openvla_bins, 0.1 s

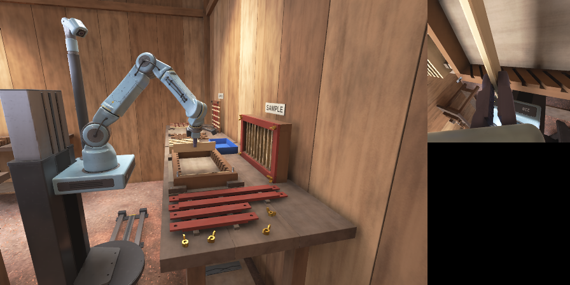R -95 9 1029, -9 81 59, 20 59 -78, 6. Base. Camera 391, 0 -97 -23

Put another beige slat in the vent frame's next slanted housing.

133 133 111 134 128 129 0 128 128 128
